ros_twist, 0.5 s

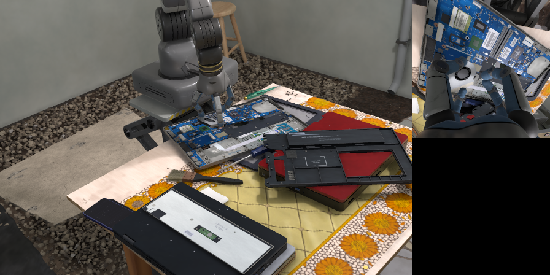R 299 -118 802, -6 13 -99, 60 80 7, 38, tips 0 -40 123, 10 0 116, 0 11 116, -52 0 123. Camera 1120 -898 1410, -64 57 -52, 70 71 -7

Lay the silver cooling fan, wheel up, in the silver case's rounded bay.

twist: {linear: {x: -0.024, y: 0.159, z: -0.003}, angular: {x: 0.18, y: 0.24, z: 0.94}}
gripper: {position: 0.024}
thumb: {thumb_x: 0.000, thumb_y: 0.000, thumb_z: 0.000}
index: {index_x: 0.000, index_y: 0.000, index_z: 0.000}
middle: {middle_x: 0.000, middle_y: 0.000, middle_z: 0.000}
ring: {ring_x: 0.000, ring_y: 0.000, ring_z: 0.000}
